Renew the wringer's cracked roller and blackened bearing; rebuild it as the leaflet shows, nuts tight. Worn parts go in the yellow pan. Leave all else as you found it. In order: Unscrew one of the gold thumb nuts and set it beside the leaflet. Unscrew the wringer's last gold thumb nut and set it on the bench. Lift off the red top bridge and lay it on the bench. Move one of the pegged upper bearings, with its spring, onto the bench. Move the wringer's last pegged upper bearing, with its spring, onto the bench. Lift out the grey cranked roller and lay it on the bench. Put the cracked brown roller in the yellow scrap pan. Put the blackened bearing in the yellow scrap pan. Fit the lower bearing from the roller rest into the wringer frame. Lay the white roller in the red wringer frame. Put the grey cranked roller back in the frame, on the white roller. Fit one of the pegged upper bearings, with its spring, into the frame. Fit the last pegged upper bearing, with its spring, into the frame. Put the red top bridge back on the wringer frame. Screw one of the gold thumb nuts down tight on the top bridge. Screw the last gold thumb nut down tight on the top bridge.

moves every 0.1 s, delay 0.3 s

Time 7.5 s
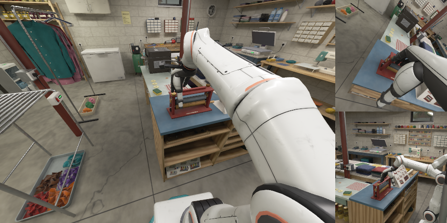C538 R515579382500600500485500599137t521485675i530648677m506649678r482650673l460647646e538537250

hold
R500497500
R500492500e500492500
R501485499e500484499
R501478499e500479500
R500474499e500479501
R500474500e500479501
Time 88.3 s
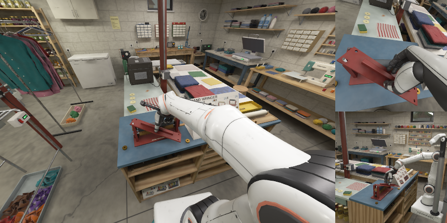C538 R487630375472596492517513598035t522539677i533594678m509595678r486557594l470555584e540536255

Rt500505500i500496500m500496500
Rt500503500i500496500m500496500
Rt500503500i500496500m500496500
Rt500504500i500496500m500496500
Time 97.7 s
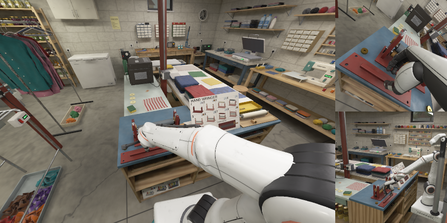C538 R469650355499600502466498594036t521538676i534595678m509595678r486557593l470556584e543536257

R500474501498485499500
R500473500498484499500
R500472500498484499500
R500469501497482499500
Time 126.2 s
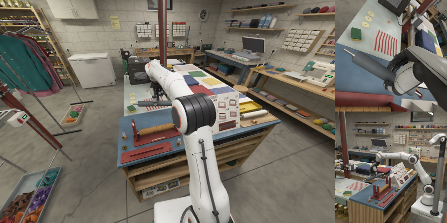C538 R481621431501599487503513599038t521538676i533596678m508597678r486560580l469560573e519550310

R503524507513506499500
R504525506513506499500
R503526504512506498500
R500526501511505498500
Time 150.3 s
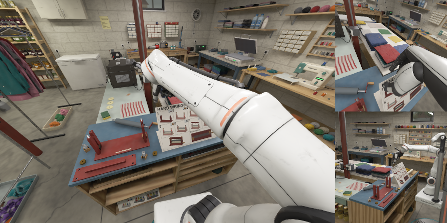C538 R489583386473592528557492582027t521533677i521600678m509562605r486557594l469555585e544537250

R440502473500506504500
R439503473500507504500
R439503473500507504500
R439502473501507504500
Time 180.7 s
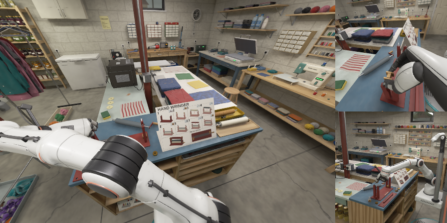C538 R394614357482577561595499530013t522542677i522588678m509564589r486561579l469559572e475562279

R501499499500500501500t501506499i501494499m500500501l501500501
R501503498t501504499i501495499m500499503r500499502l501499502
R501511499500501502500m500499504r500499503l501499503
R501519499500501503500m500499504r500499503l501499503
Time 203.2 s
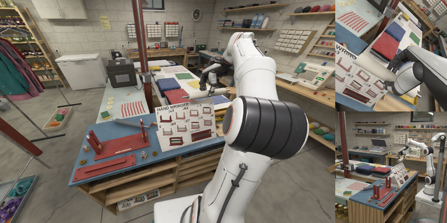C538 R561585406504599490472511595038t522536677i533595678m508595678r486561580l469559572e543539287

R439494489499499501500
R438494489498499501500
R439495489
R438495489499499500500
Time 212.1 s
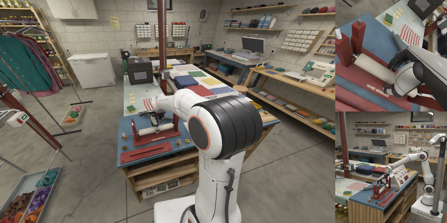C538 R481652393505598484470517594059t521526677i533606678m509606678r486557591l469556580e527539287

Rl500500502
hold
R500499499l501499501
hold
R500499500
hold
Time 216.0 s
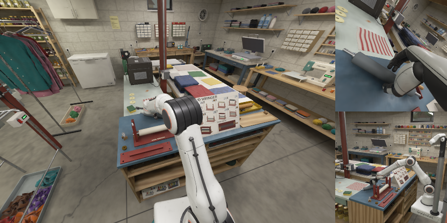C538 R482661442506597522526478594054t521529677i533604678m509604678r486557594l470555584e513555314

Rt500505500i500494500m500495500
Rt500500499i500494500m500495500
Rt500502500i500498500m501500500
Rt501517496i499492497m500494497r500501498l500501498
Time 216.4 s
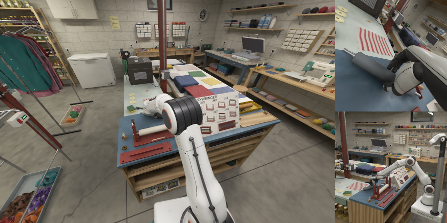C538 R482661442506597522526478594043t521533677i533596678m508597678r486557594l470555584e513555314

Rt503533491i498486496m500487495r500500496l501500496
Rt504543485i498480493m499482492r500500496l501501496
Rm499482493r500500496l501501496
Rt504541486i498479494r500500496l501501496
Rr500500496
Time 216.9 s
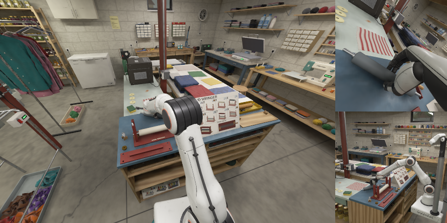C538 R482661442506597522526478594039t521535677i533595678m509595677r486557592l470556582e513555314

Rm499482493r499501496l500501497
R501496500r499501496l500501497
R501482500
R501465499r500501497l500501497
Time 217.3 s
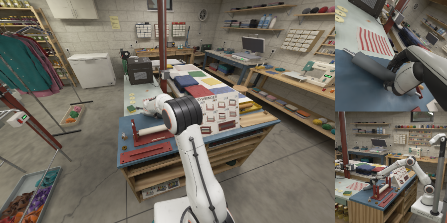C538 R482661442506597522526478594038t522536676i534594678m509595677r487557586l471557577e512555314

R500446497498498500500
R499437495495497501500r500502498
R498445493492495501500
R497459492490494501500
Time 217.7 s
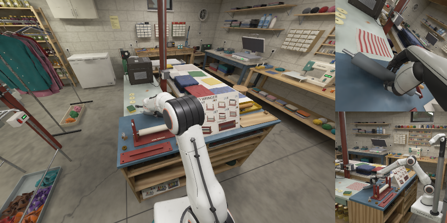C538 R482655442506597521526478594038t521536677i534594678m509595677r486558582l470558574e514553311

R497468492490494502500r499502499
R498467492489493502500
R499465485485491502500
R498465478481488502500
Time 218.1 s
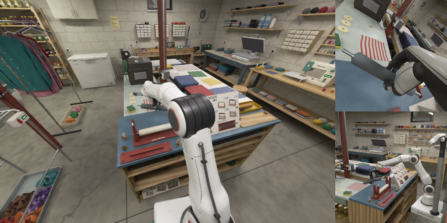C538 R481634438504599511520489597038t521536677i534594678m509595677r486559580l469559572e517549306

R499470469478486501500
R502479458476485499500
R505488449474485498500
R507492444473485497500
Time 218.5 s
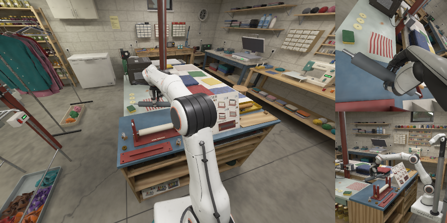C538 R480621431502599489507511599038t521536677i534594678m509595677r485561580l469559572e519549308

R507495449475486497500
R506497458479488498500
R504497472485492498500
R502497487492497499500
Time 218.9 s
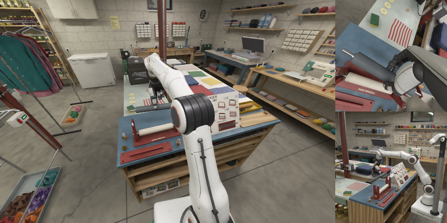C538 R481615408511589456486545588038t521536677i534594678m509595677r485561580l469559572e519551311

R501498497t506541486i497478493
R502499499
hold
R501503499499500500500
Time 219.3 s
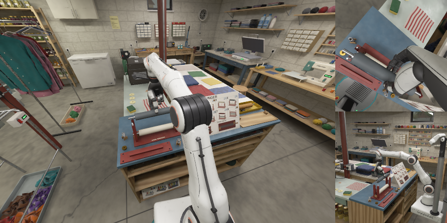C538 R483614395519578441477562575038t521536676i534595678m509595678r485561580l469559572e518552313

R502512500498501499500
R502522500
R501528499499501500500
R501528498
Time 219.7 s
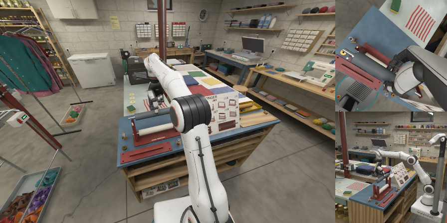C538 R483615395519577440478563574038t522536677i534595678m509595678r485561580l469559572e518553313

R501527499
R501524499
R501520499
R501517499
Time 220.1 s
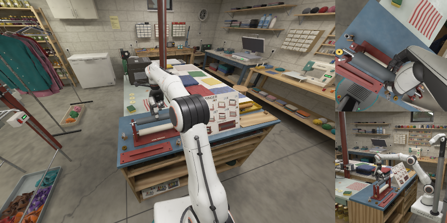C538 R483627394519575437479566573038t522536677i534595678m509595678r485561580l469559572e518554315

R501518498
R501514498
R501506498
R501500498
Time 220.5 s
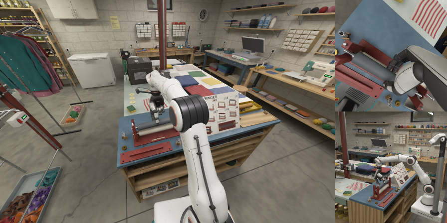C538 R484638395519576438479565573038t523537677i534595678m509595677r485561580l469559572e517554315

hold
hold
R501501497t503521495i498488497m499490497
Rt500501500i500499500m500499500
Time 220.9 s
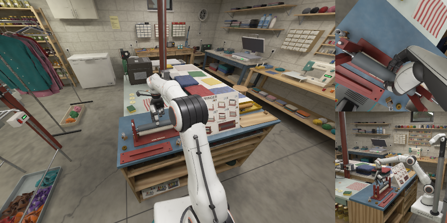C538 R484642395519576438479565573038t522537676i534595678m509596678r485561580l469559572e517555316

Rt500499500i500501500m500501500
Rt500499500i500502500m500501500
Rt500499500i500502500m500502500
Rt500498500i500502500m500502500
Rt500492500i500509500m500509500r500499502l500500503
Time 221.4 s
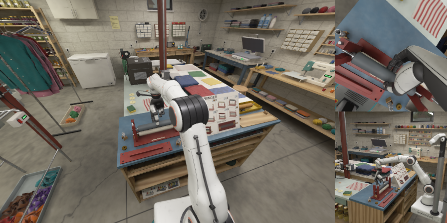C538 R484642395519576438479565573042t521534677i534597679m509597678r485561580l469559572e517555316

Ri500511500m500512500r500497509l500498504
Ri499508499m500512500r500499507l501497508
Rt500499500i499501499m500504500r500499503l501498507
Ri500498500m500497500r500500503l500500504
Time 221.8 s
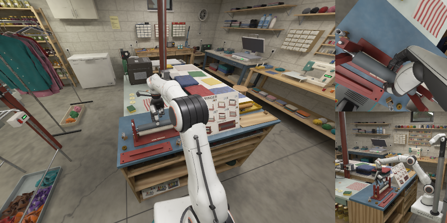C538 R484642394519576438479565573053t521529677i534604679m509603677r486560582l469559574e517555316

Rm500495500l500500503
Rr500500503
Rr500500503l501500502
Rr500500503l501500501
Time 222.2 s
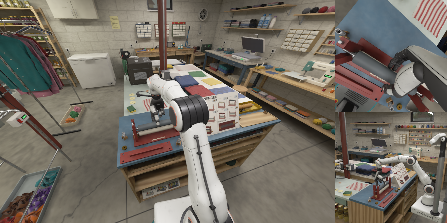C538 R484642394519576438479565573060t521527677i534607678m509608678r486558589l469556582e517555316

R501491500r500499502l501499501
R501475500r500499502
R500459499502497501500
R500448498504492502500
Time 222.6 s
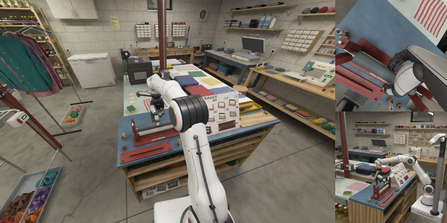C538 R484642394519576438479565573059t521527677i534606678m509606678r486558593l469556584e517555316

R504445494506487503500t500505500m500499500
R512449489508482504500m500501500
R524462481508479505500t500505500m500501500
R537478473508480506500t500504500
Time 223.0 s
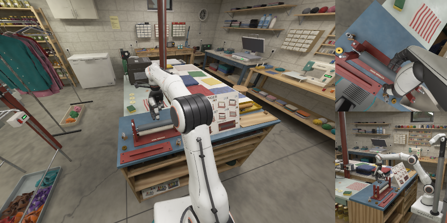C538 R484623394522579443472561574059t521527677i534606678m509606678r486557594l470555585e518552312

R545495468507481507500t500504500
R548510466507480508500t500502500i500498500m500499500
R548523467507479508500t501512497i499492498m500493498r500500497l500501498
R545532469506480508500t500502500i500496500m500496500r500500499l500501500
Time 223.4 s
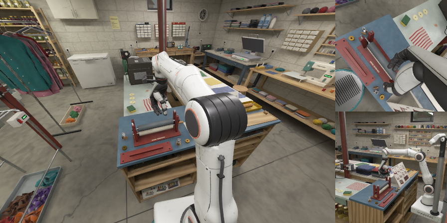C538 R496611386530588462445548568053t521533677i534606678m509607678r486557594l470555585e526542295

R538540473505480509500i500496500m500496500r500500501
R527549480504479509500i500498501m500497501l501500501
R517552488504480509500i500496500m500496500
R509546494503484507500m500496500
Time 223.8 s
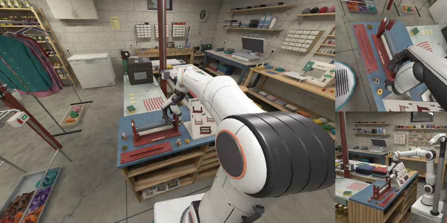C538 R516623373527594482420533551042t521539676i534601678m509603677r486557593l469556584e535536273

R504533498502489505500t501512497i500495499m500495499r500500498l500500498
R501515499t500499500i500499500m500498500r500500499l500499500
Rt500497500r500500501
Rm500501501r500500501l500500501
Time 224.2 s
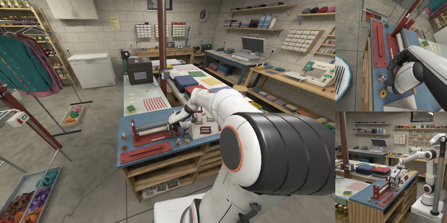C538 R521644369518598494406519528039t521537677i534597678m509598677r486557594l470556585e536536273

Ri500501500
R500504500
R499515501
R499525501
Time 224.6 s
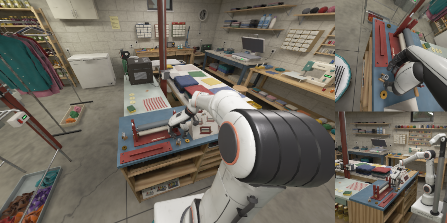C538 R521646369517598495405518526038t521537676i534596678m509597678r486557594l469555585e537536275

R499529501
R500527500
R500521499
R500513499
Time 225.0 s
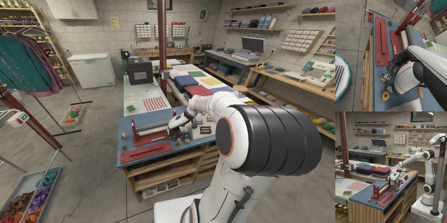C538 R521654370518598494405518526039t521537676i534596678m509597678r486557594l469555585e537537278

R500505499
hold
hold
R501500500t500503500i500496500m500495500
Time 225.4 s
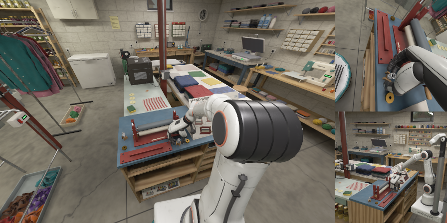C538 R521662370517598494405518526039t521537676i534597678m509597678r486557594l469555585e537538284

Rt500504500
Ri500496500m500495500
Rt500503500i500496500m500495500
R500499499t500503500i500496500m500495500
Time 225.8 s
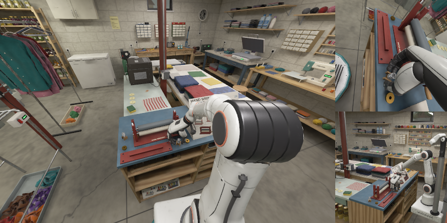C538 R521662370517598494405518526035t521538676i534594678m509594678r486557594l469555585e537538284

Rt500498500i500495500m500500499
Rt500501500i500499500m500498499
Rt500506499m500497499r500500498l501500498
Rt501511498i499498499m500495499r500500496l501501496
